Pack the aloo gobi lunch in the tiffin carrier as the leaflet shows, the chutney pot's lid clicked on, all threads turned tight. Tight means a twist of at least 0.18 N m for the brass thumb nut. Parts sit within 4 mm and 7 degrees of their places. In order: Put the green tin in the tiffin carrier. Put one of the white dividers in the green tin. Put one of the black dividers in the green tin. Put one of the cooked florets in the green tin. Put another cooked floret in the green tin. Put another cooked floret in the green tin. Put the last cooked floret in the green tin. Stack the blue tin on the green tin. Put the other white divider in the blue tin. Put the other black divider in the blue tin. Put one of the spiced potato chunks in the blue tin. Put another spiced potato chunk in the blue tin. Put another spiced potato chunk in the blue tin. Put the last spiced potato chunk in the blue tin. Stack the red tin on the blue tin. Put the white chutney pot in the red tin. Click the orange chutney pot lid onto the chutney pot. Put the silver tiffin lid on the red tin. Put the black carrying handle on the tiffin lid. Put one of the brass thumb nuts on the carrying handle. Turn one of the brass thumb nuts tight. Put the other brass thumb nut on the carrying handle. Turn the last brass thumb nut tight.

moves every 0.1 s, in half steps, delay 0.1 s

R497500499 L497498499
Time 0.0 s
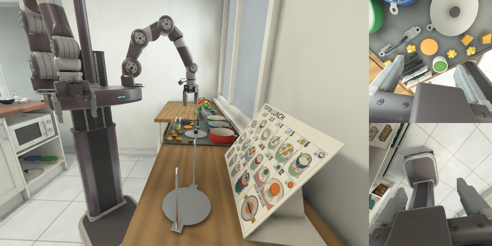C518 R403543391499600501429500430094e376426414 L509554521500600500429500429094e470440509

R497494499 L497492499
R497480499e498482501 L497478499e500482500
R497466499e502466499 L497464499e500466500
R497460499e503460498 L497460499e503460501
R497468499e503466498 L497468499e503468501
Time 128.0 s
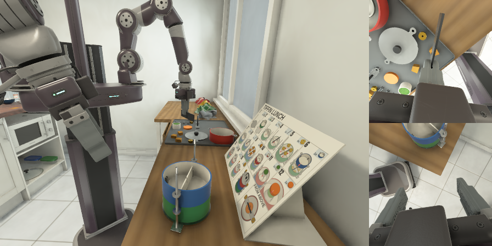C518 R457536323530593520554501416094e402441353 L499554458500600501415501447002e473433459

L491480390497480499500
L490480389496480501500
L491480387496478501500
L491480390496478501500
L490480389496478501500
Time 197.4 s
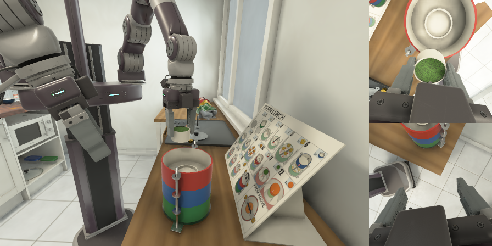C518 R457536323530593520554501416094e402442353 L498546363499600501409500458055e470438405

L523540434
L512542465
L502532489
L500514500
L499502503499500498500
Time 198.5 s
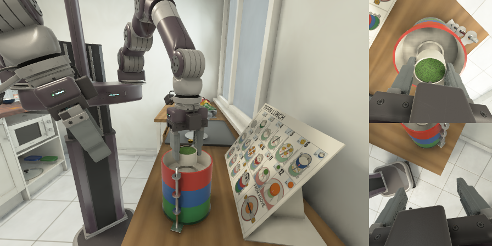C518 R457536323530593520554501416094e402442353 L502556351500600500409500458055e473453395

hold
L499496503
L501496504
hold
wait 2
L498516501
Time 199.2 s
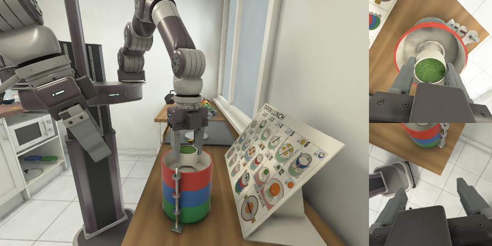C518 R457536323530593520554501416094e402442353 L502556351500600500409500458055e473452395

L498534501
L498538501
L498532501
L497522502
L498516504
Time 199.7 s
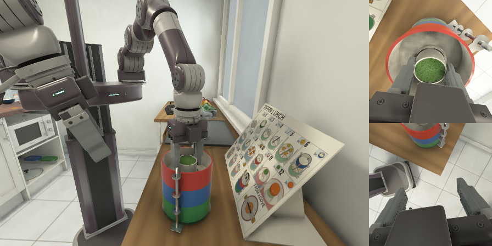C518 R457536323530593520554501416094e402442353 L502564351500600501409500458055e474458393

L499508503
hold
hold
L498500501500500500510
hold
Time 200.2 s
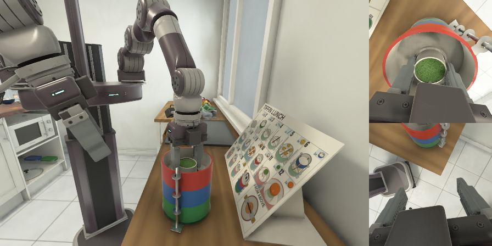C518 R457536323530593520554501416094e402442353 L502566351500600500409500458055e475459393

hold
hold
L498492504
L498470504
L498442504
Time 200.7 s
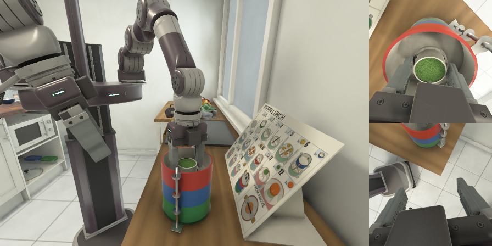C518 R457536323530593520554501416094e402442353 L502565351500600501409500458065e474459393

L495420513
L491416526
L493442522
hold
hold
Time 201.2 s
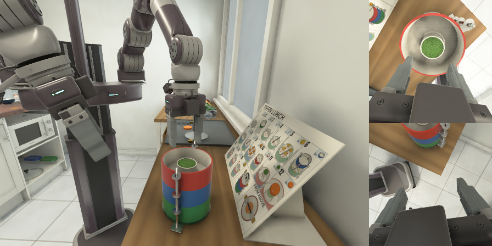C518 R457536323530593520554501416094e402442353 L501548355500600500409500458065e471445399

hold
hold
hold
L493492514500500500509
L482482548
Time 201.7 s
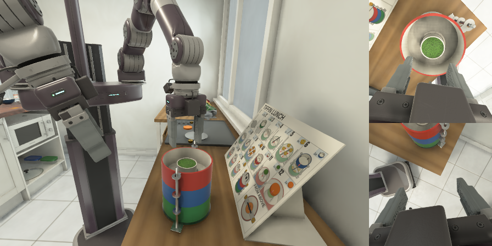C518 R457536323530593520554501416094e402442353 L501548355500600500409500458070e471445399

L476476582
L475486599
L479502604
L487514606
L494518605
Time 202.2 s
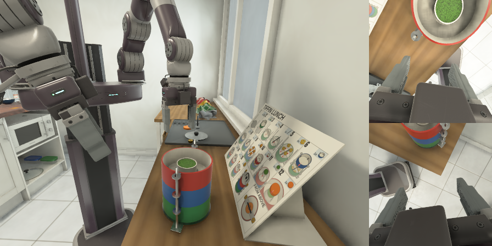C518 R457536323530593520554501416094e402442353 L496546378500600500409500458074e469433410

L500522607502498499500
L504524606
L505524603
L505526603
L506526605
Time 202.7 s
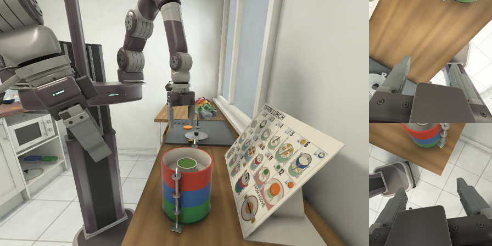C518 R457536323530593520554501416094e402442353 L497552406500600500410500457074e475430421

L504526606
L505524603
L506524605
L506524602501498502500
L507524604
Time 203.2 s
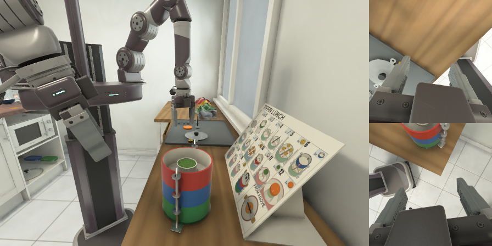C518 R457536323530593520554501416094e402442353 L498560434500600500410500457074e487433435

L509522603
L511518601
L512518603
L512520603
L512518603
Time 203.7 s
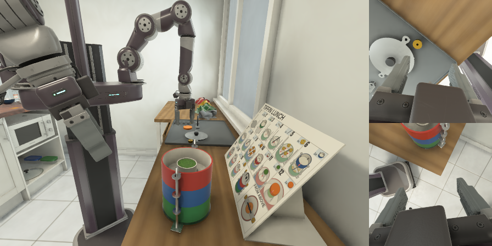C518 R457536323530593520554501416094e402442353 L499568462499600499410499456074e493440459

L512518603
L511522606502498499500
L511522606
L511522609
L510520607
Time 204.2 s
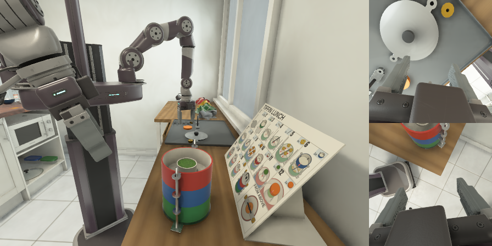C518 R457536323530593520554501416094e402442353 L501575489500600498410499456074e495447484

L511520606
Re500500500 L513520608e415556514
L513520605
L506516598
L502512581495500496500
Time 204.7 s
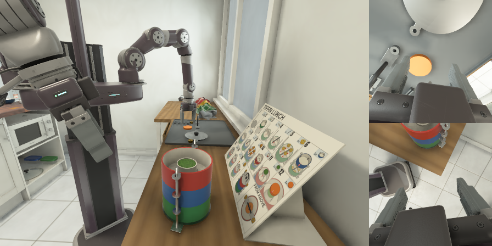C518 R458536323530593520554501416094e402442353 L504582515498600501410499455074e490457499

L498510547
L500506522
hold
hold
hold
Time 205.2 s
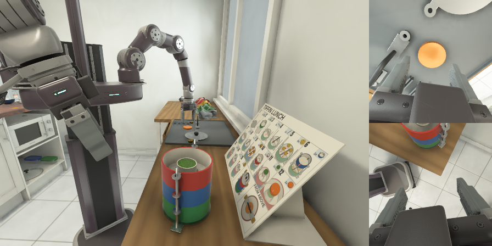C518 R457536323530593520554501416094e402442353 L505584525500600499410499455074e483464503

hold
hold
L497498499
hold
hold
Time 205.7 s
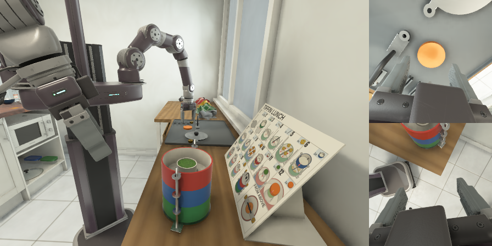C518 R457536323530593520554501416094e402442353 L504584525500600500410500455074e483464503

L496520498
L496542498
L497544499
L497538499
L497528499
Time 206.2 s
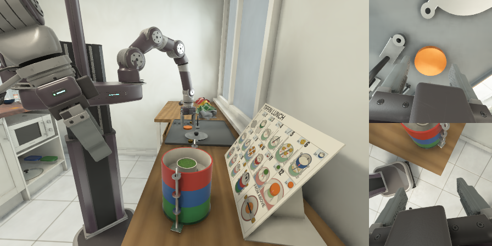C518 R457536323530593520554501416094e402442353 L504593524500600499410499455074e484470504

L497516499
L497508499
hold
hold
L497498499500500500479
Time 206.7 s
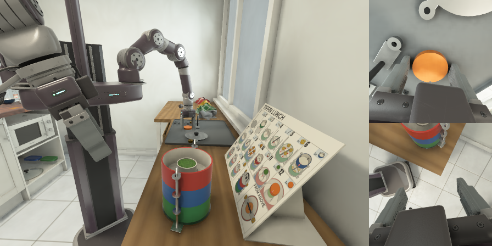C518 R457536323530593520554501416094e402442353 L504596524500600500410500455074e485474505

hold
hold
hold
L498494497
L497476485
L493458468
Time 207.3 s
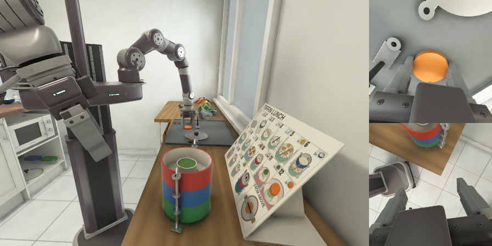C518 R457536323530593520554501416094e402442353 L504596524500600500411500455061e485474505

L489458437
L485468411
L485472399
L485472399
L484472398497500499500
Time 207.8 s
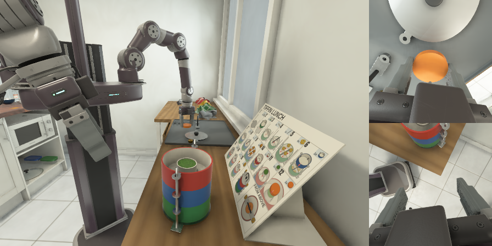C518 R457536323530593520554501416094e402442353 L502587506500600501411500455061e487462494

L484470398
Re500498500 L485470399e489470420
Re500496500 L484470398e473476410
L484472398e473476414
L483470396e478476418
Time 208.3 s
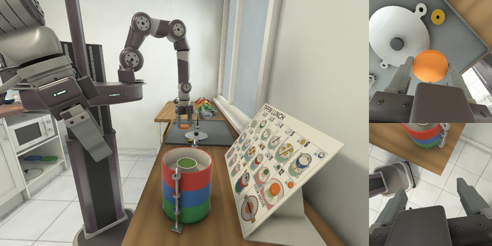C518 R457536323530593520554501416094e402442353 L498579478501600500411501455061e485452473

L485470399e477474419
L486470398
L486472398
L485472399e469478426
L484470398e461482432
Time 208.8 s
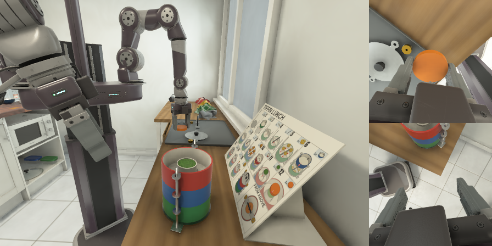C518 R457536323530593520554501416094e402441353 L494571450500600501411501455061e480445451

L483470396498500501500
L485470396
L485472396
L485472396
L484470398
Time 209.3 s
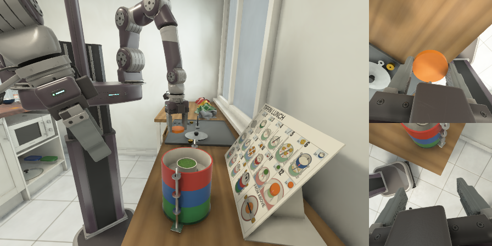C518 R457536323530593520554501416094e402441353 L491564422501600501411501455061e470440434

L484470398
L485472396
L490474396
L496476399498500501500
L507478396
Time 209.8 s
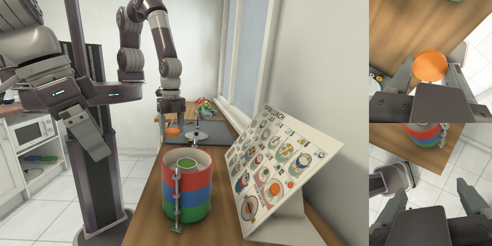C518 R457536323530593520554501416094e402441353 L488556394501600501411501455061e464439421

L519482396
L528490399
L537494402
L544496408
L542498416
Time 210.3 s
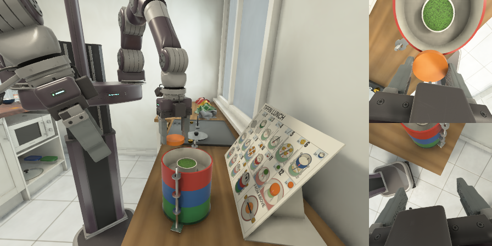C518 R457536323530593520554501416094e402441353 L494553366500600502411501455061e466446407

L529496437
L514494457499500498500
L504494481
L499496496
hold
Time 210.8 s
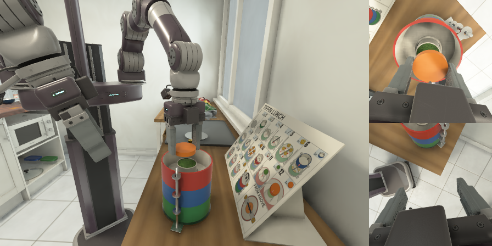C518 R457536323530593520554501416094e402441353 L500552351500600501411501455061e469455399

hold
hold
hold
L501498502
hold
hold
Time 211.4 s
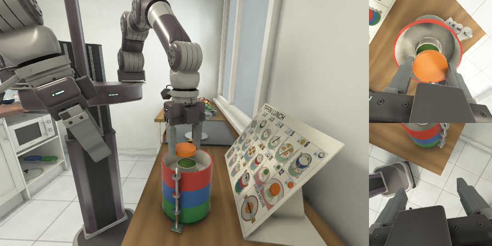C518 R457536323530593520554501416094e402441353 L501552351500600501411501455061e469455399

L499498503
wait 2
L503514501
L506530501497500499500
L506534501
L504530502
